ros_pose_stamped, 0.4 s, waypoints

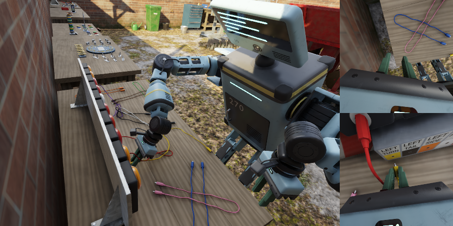R 620 -86 41, 56 -2 -83, -2 -100 1, 12. L 388 321 228, 8 -3 -100, -43 -90 -1, 32. Base. Camera 786 432 686, -44 -70 -57, -88 47 9
right_pose: {position: {x: 0.6202, y: -0.0863, z: 0.0407}, orientation: {x: 0.956, y: -0.008, z: 0.293, w: 0.006}}
right_gripper: {position: 0.0118}
left_pose: {position: {x: 0.3880, y: 0.3211, z: 0.2283}, orientation: {x: 0.975, y: -0.220, z: 0.042, w: 0.005}}
left_gripper: {position: 0.0318}
base: {forward: 0.0000, left: 0.0000, turn_left: 0.000}

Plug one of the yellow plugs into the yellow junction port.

right_pose: {position: {x: 0.6222, y: -0.0856, z: 0.0405}, orientation: {x: 0.956, y: -0.009, z: 0.294, w: 0.006}}
right_gripper: {position: 0.0000}
left_pose: {position: {x: 0.3882, y: 0.3209, z: 0.2281}, orientation: {x: 0.975, y: -0.220, z: 0.042, w: 0.005}}
base: {forward: -0.0001, left: 0.0000, turn_left: 0.000}
